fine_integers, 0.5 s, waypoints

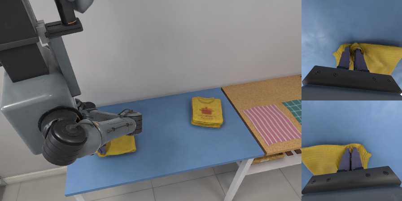R 130 86 834, 17 -4 -99, -96 22 -17, 8. L 164 238 833, 17 -4 -99, 96 -23 17, 17. Base. Camera 133 -695 1895, 27 68 -68, 91 -41 -4
12956,8599,83360,-18836,23692,-2002,791,16447,23772,83342,23541,18642,1600,1659,0,0,0

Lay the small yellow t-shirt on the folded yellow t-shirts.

12002,8852,84799,-18974,23836,-1674,4394,15519,23909,84763,23664,18885,1370,4319,4,1,0
